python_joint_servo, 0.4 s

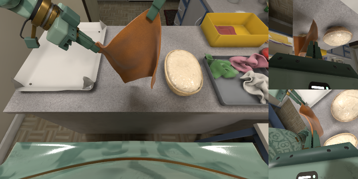R joints 92 25 -51 103 147 -128 -121, 416 -45 353, 0 43 -90, 93 -34 -17, 3. L joints 138 51 -130 122 139 -46 -18, 420 127 247, 13 -58 -80, 98 22 0, 3. Torso joints 378. Base. Head 0 60. Camera 119 0 498, 50 0 -87, 0 -100 0
right.servo_j([1.613, 0.434, -0.889, 1.795, 2.570, -2.230, -2.108])
right.gripper.move(0.003)
left.servo_j([2.402, 0.897, -2.277, 2.125, 2.427, -0.797, -0.309])
left.gripper.move(0.003)
torso.move(0.378)
base.move(0.000, 0.000, 0.000)
head.move(0.002, 1.049)

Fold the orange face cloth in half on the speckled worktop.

right.servo_j([1.397, 0.493, -0.712, 1.970, 2.495, -2.188, -2.295])
right.gripper.move(0.000)
left.servo_j([2.434, 0.850, -2.164, 2.134, 2.469, -1.087, -0.124])
left.gripper.move(0.000)
